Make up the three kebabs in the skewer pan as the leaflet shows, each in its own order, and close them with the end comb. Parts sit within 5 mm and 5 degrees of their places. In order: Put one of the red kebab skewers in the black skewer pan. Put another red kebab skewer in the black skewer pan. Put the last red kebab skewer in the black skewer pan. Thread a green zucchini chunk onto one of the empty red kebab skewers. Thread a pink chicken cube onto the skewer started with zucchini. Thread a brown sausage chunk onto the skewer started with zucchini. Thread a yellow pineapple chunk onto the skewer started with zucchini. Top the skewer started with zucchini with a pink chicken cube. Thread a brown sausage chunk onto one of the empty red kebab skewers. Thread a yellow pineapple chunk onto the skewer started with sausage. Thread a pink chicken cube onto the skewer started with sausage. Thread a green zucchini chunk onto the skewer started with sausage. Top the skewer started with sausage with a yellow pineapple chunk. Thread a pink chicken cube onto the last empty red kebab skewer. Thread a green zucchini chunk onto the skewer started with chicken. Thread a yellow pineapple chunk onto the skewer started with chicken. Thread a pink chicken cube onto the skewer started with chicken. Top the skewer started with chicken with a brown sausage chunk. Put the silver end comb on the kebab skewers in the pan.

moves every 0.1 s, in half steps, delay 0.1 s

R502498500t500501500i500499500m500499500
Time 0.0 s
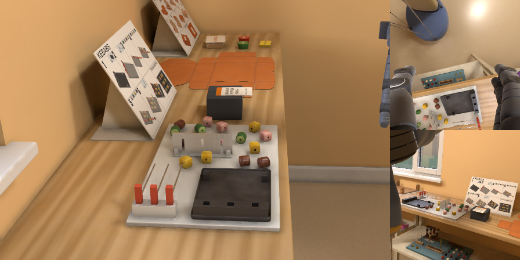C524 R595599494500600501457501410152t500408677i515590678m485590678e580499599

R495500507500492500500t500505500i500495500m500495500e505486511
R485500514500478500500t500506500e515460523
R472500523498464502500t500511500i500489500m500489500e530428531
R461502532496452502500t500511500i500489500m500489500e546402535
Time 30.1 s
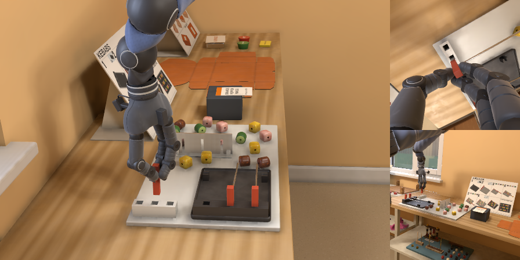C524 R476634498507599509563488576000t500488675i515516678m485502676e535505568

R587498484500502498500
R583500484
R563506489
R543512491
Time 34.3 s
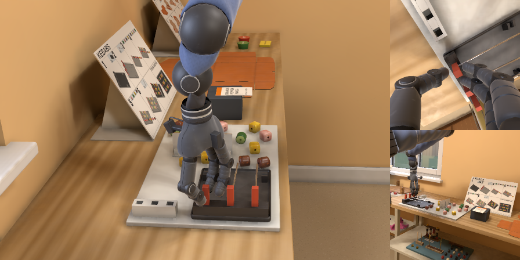C524 R499645494508599509563488576023t500476676i515523678m485521677e534510575

R511438527500516500500e517466538
R516438551500522500500t500496500i500503500m500504500e520472564
R521456574500524500500e522482584
R526478588500524500500t500497500i500504500m500504500e525492596
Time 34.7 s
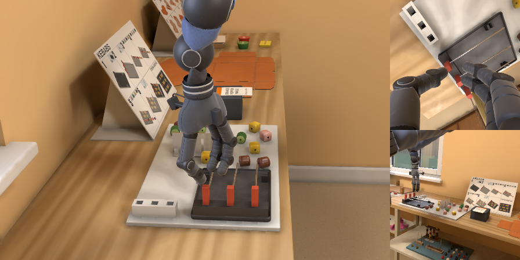C524 R501633500508599508571488569028t500474676i515524678m485524678e538502583

R529492593500524498500e528500599
R529496593500526498500m500502500
R529498591500526500500
R529498591502526500500
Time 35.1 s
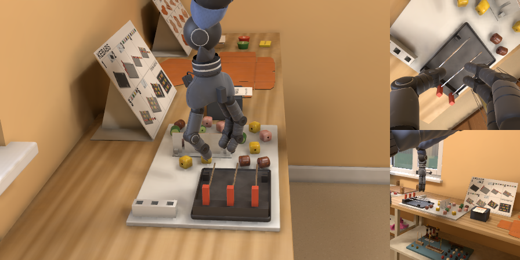C524 R507631520509599506583489554035t500471676i515528678m485528678e544501605

R529498591502524498500
R527498592500524498500e544504586
R525500592500526500500
R527498594502526500500
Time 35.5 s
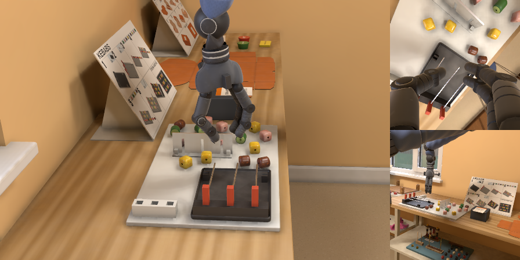C524 R512631541510599504592489537035t500471676i515528678m485528678e553502625

R529498593502524498500
R526498590500524500500
R526498590500526500500e561506575
R527500592502526500500e560506569
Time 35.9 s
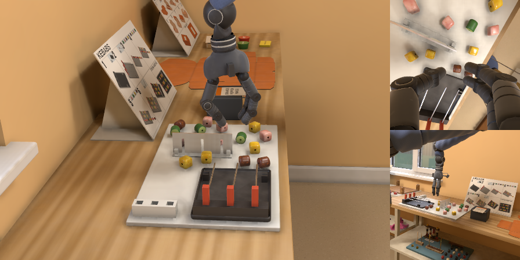C524 R518631562510599502598490519035t500471676i515528678m485528678e566504644

R526508590502524500500e560514568
R526522584500524500500e556524562
R520546566500524500500
R513564543502522500500
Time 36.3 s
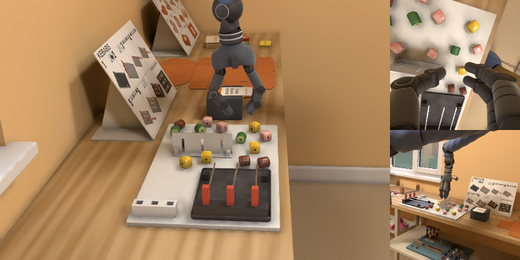C524 R524633582510599500599490500035t500471676i515528678m485528678e579506660

R506560521502518500500
R502542504502512500500
R502520498502506500500
hold
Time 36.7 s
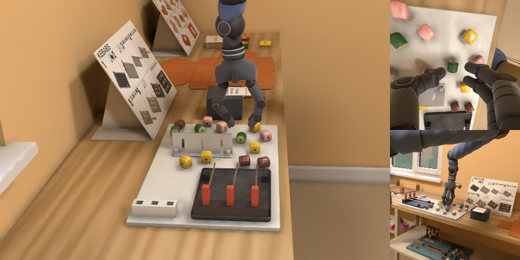C524 R525646589511599498598489486035t500471676i515528678m485528678e581516665

hold
hold
hold
R500496496
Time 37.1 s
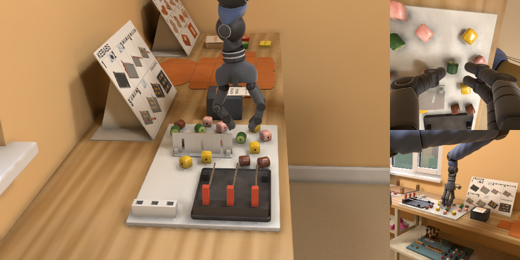C524 R526647589510599499598489485035t500471676i515528678m485528678e581516665

hold
R500496496
hold
hold
R500502498500502500500
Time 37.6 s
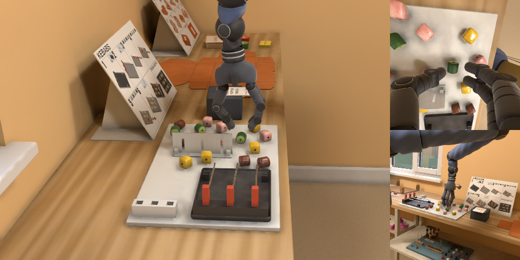C524 R525647588510599499598489485035t500471676i515528678m485528678e581516664

R500518498500512500500
R500534496500518500500e497528506
R500536496500514500500e495528505
R500530496e494524503
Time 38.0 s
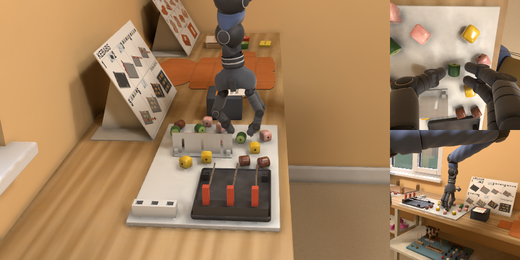C524 R525652588511599498597489477035t500471676i515528678m485528678e580519665

R502516498
R502504498
hold
Rt500503500i500496500m500496500
Rt500504500i500495500
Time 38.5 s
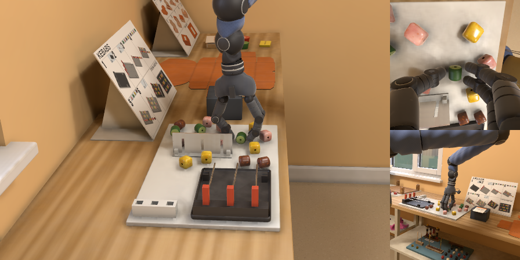C524 R525655588510599498596489476035t500471676i515528678m485528678e579522665

Ri500495500m500496500
Rt500504500i500495500m500496500
Rt500504500i500495500m500496500
Rt500499500i500495500m500496500
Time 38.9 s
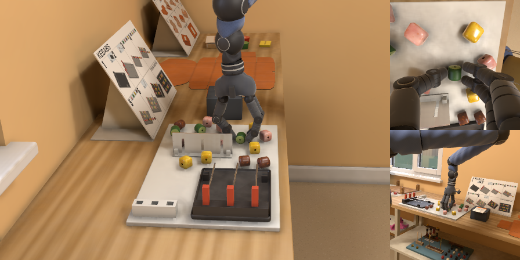C524 R525655588510599498596489476026t500475676i515523678m485524678e579522665

Rt500502499i500498499m500498499
Rt500508497i500495497m500495498
Rt500514495i500492496m500493497
Rt500514495i500491497m500492497
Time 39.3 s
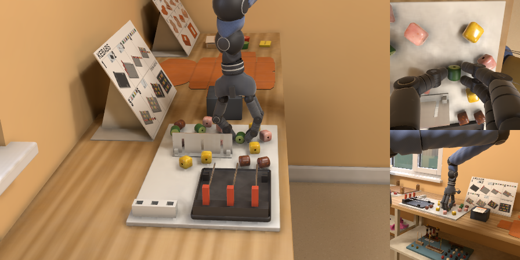C524 R525655588510599498596489476023t500475676i515521678m485522677e579522665

hold
Rt500512496m500491497
hold
hold
R502474498
